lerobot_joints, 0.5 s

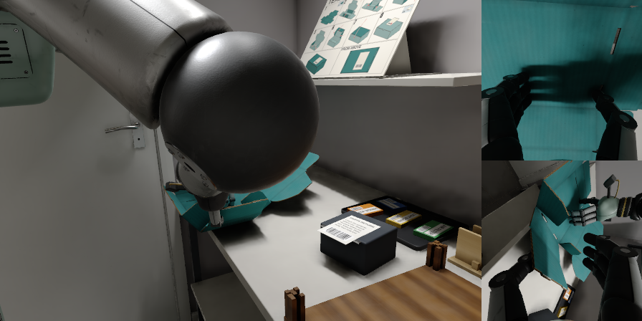R joints 38 53 -92 121 3 -26 47, 417 -16 895, 47 67 -58, 32 48 82, 71, tips 0 -46 145, 23 43 147, 0 43 147, -23 43 147. L joints 69 35 -100 79 -64 -13 35, 526 223 799, 0 -1 -100, 14 99 -1, 100, tips 0 59 146, 23 -58 146, 0 -59 146, -23 -58 146. Torso joints 833. Base. Camera 113 -671 1186, 47 84 -26, 86 -50 -6
{"right_j1.pos": 37.7, "right_j2.pos": 52.7, "right_j3.pos": -91.9, "right_j4.pos": 121.0, "right_j5.pos": 3.3, "right_j6.pos": -26.3, "right_j7.pos": 47.4, "right_grip.pos": 56, "right_thumb_x.pos": 0.0, "right_thumb_y.pos": -46.0, "right_thumb_z.pos": 144.8, "right_index_x.pos": 23.0, "right_index_y.pos": 42.7, "right_index_z.pos": 146.6, "right_middle_x.pos": 0.0, "right_middle_y.pos": 42.7, "right_middle_z.pos": 146.6, "right_ring_x.pos": -23.0, "right_ring_y.pos": 42.7, "right_ring_z.pos": 146.6, "left_j1.pos": 68.6, "left_j2.pos": 34.8, "left_j3.pos": -100.1, "left_j4.pos": 79.3, "left_j5.pos": -64.4, "left_j6.pos": -12.8, "left_j7.pos": 35.4, "left_grip.pos": 79, "left_thumb_x.pos": 0.0, "left_thumb_y.pos": 59.2, "left_thumb_z.pos": 145.5, "left_index_x.pos": 23.0, "left_index_y.pos": -58.5, "left_index_z.pos": 146.2, "left_middle_x.pos": 0.0, "left_middle_y.pos": -58.7, "left_middle_z.pos": 146.3, "left_ring_x.pos": -23.0, "left_ring_y.pos": -58.4, "left_ring_z.pos": 146.3, "t1.pos": 833.0, "forward.pos": 0.0, "left.pos": 0.0, "turn_left.pos": 0.0}

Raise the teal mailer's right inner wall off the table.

{"right_j1.pos": 50.0, "right_j2.pos": 44.3, "right_j3.pos": -88.2, "right_j4.pos": 119.9, "right_j5.pos": -21.6, "right_j6.pos": -27.4, "right_j7.pos": 61.8, "right_grip.pos": 54, "right_thumb_x.pos": 0.0, "right_thumb_y.pos": -42.9, "right_thumb_z.pos": 144.5, "right_index_x.pos": 23.0, "right_index_y.pos": 42.1, "right_index_z.pos": 147.4, "right_middle_x.pos": 0.0, "right_middle_y.pos": 42.1, "right_middle_z.pos": 147.4, "right_ring_x.pos": -23.0, "right_ring_y.pos": 42.1, "right_ring_z.pos": 147.4, "left_j1.pos": 68.1, "left_j2.pos": 32.9, "left_j3.pos": -101.2, "left_j4.pos": 77.9, "left_j5.pos": -64.8, "left_j6.pos": -14.7, "left_j7.pos": 36.5, "left_grip.pos": 78, "left_thumb_x.pos": 0.0, "left_thumb_y.pos": 58.9, "left_thumb_z.pos": 145.7, "left_index_x.pos": 23.0, "left_index_y.pos": -57.0, "left_index_z.pos": 146.6, "left_middle_x.pos": 0.0, "left_middle_y.pos": -57.2, "left_middle_z.pos": 146.7, "left_ring_x.pos": -23.0, "left_ring_y.pos": -57.3, "left_ring_z.pos": 146.5, "t1.pos": 832.2, "forward.pos": 0.0, "left.pos": 0.0, "turn_left.pos": 0.0}
